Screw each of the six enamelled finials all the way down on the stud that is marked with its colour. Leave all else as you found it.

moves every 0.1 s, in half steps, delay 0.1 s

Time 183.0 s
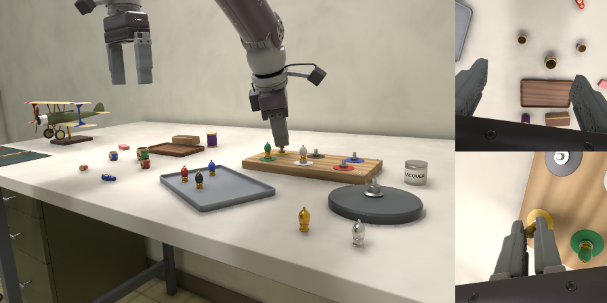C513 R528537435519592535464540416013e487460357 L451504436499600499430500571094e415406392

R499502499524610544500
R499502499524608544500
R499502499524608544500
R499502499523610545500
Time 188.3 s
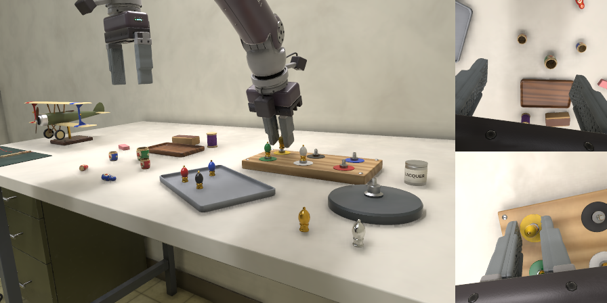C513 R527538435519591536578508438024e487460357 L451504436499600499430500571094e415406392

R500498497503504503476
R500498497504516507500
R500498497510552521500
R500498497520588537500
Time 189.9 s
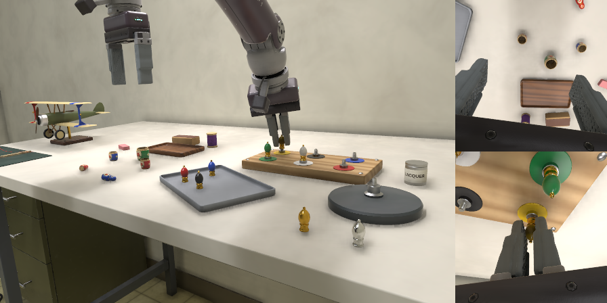C513 R527538435519591536409503541012e487460357 L451504436499600499430500571094e415406392

R500498500523610545500
R501498499524608544500
R501498499524608544500
R501498499526610545500
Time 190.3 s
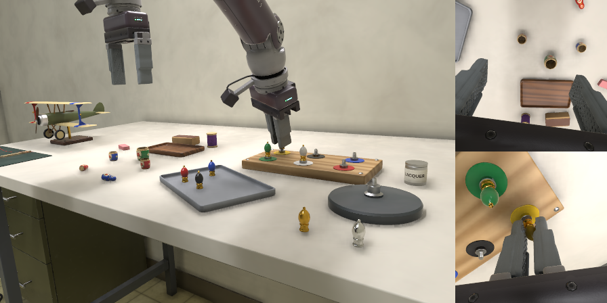C513 R527538435519592535471471591013e487460357 L451504436499600499430500571094e415406392

R501498499526610545500
R500500497526610545500
R500500497524610544500
R500502497524610544500
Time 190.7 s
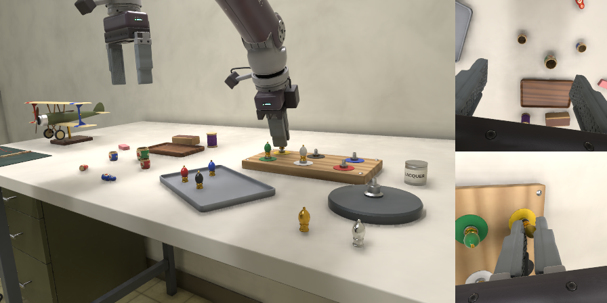C513 R527537435518592535556461573013e487460357 L451504436499600499430500571094e415406392

R500502497524608544500
R500502497523608542500
R500502497521610544500
R500502497521602541500
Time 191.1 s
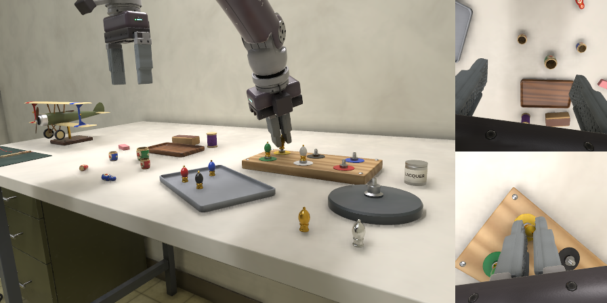C513 R527537435518591536597477510012e487460357 L451504436499600499430500571094e415406392

R500502497513560524500
R500500497501508501512
R500500497490452479500
R499498499483410463500
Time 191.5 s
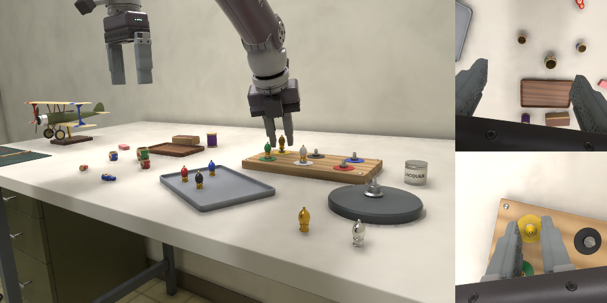C513 R528538435519591536597488480024e487460357 L451504436499600499430500571094e415406392

R499496499477394458500
R499496499477390455500
R499498496479390456500
R499498496479390456500
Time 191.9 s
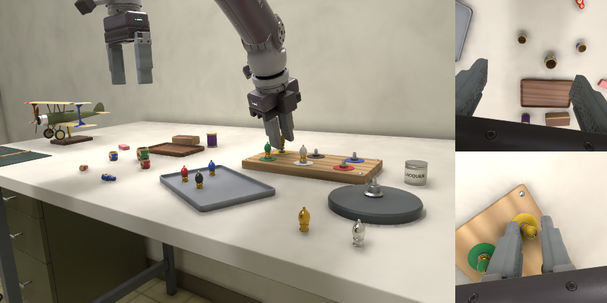C513 R528538435519591536574463556024e487460357 L451504436499600499430500571094e415406392

R500498497477390455500
R500498497477390455500
R499498496477392455500
R499498496477392455500
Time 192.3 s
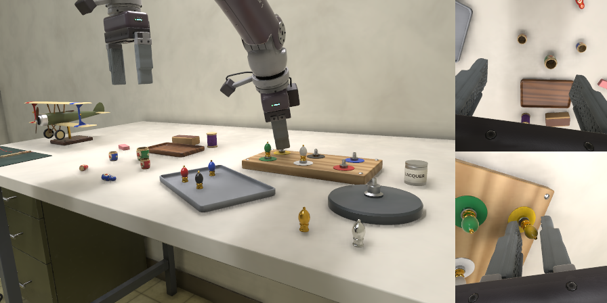C513 R528538435519591536495464593024e487460357 L451504436499600499430500571094e415406392

R497498497477390455500
R499498499479390456500
R499498496477392458500
R499496496477392455500
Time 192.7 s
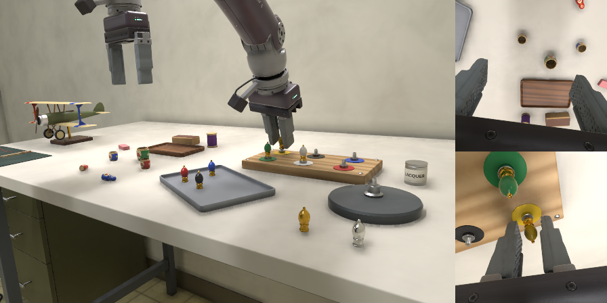C513 R528538435518591536414497552024e487460357 L451504436499600499430500571094e415406392

R500498497477390455500
R500498497477390455500
R500498497477392455500
R499498496477392455500
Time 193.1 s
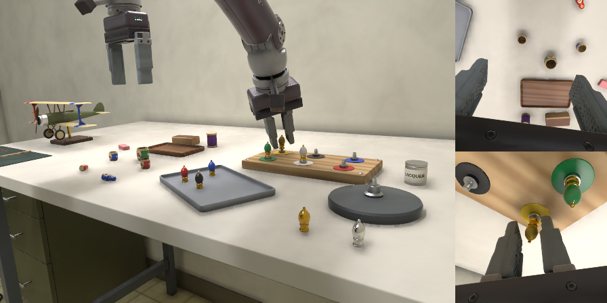C513 R528538435519591536406527481024e487460357 L451504436499600499430500571094e415406392

R499498496477390455500
R499496496479390456500
R500496497479392456500
R500498497477392455500
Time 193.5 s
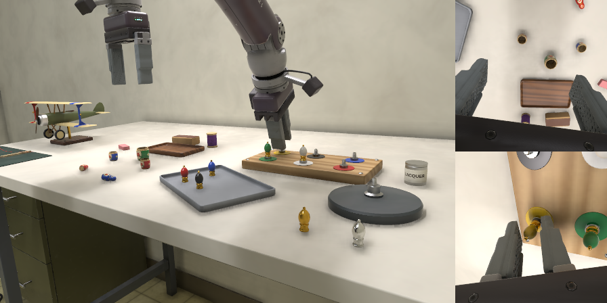C513 R527538435519591536462540417024e487460357 L451504436499600499430500571094e415406392

R499498499477390455500
R499498499479390456500
R500498497479390456500
R499498496480398458500
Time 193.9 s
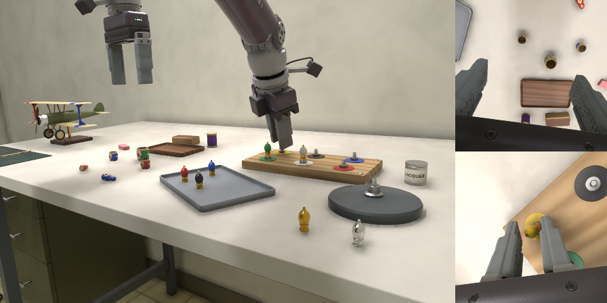C513 R528538435519591536547524415024e487460357 L451504436499600499430500571094e415406392

R499498496487436473500
R499498496496476490500
R500496497
hold
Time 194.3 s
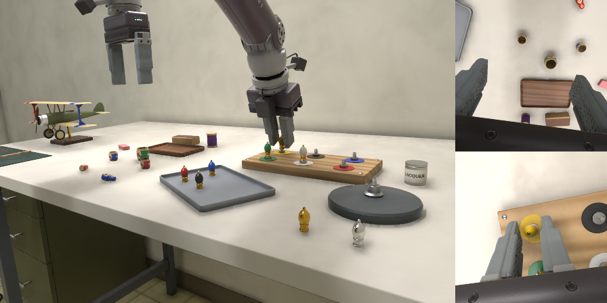C513 R527538435519591536579507440024e487460357 L451504436499600499430500571094e415406392

hold
hold
R499498499501506501476
R499498499504516507500
R499498496510552521500
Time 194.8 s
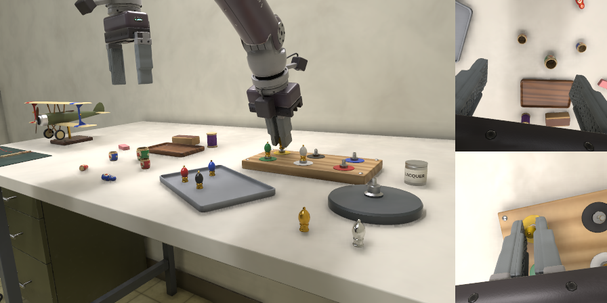C513 R528538435519591536577509437012e487460357 L451504436499600499430500571094e415406392

R499498496519588535500
R500498497523606542500
R500498497524610547500
R499498499526610548500
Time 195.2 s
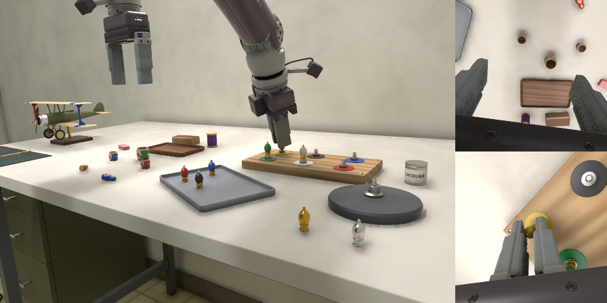C513 R528538435520592535519531407013e486460357 L451504436499600499430500571094e415406392

R499500499526610545500
R499500499524610544500
R499500499524608544500
R499502499524608544500
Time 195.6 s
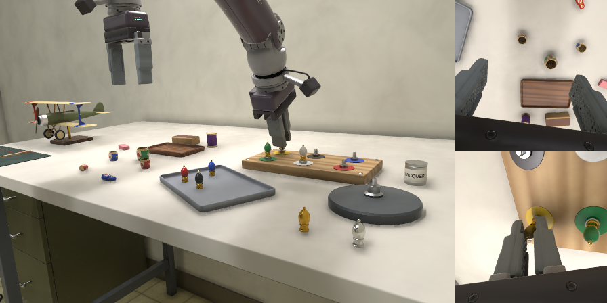C513 R528538435519592535436539434013e487460357 L451504436499600499430500571094e415406392

R499502499524610544500
R499502499523610545500
R499502499523610545500
R499500499523610545500
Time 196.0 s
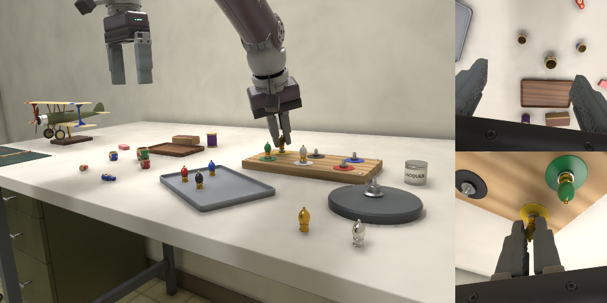C513 R527538435519592535402516510012e487460357 L451504436499600499430500571094e415406392

R499500499524608544500
R500500500524608544500
R500498500524610547500
R501498499524610547500
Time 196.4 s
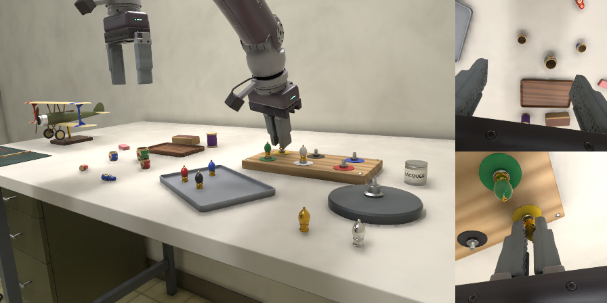C513 R527538435519592535451478584013e487461357 L451504436499600499430500571094e415406392

R501498499526610545500
R501498499527610544500
R500500497526610545500
R500500497524610544500
